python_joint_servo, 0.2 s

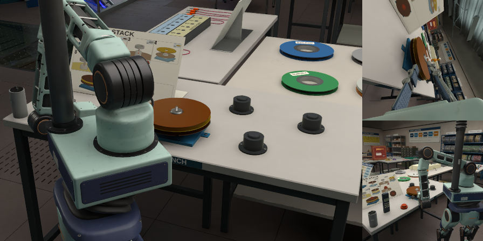R joints -95 67 16 115 -84 95 -85, 172 375 87, 98 9 -17, 17 -1 99, 29. Torso joints 391. Base. Camera -286 -936 768, 39 80 -45, 90 -44 1
arm.servo_j([-1.663, 1.177, 0.277, 2.006, -1.463, 1.656, -1.490])
arm.gripper.move(0.029)
torso.move(0.391)
base.move(0.000, 0.000, 0.000)

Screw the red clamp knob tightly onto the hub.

arm.servo_j([-1.640, 1.083, 0.342, 2.053, -1.497, 1.571, -1.503])
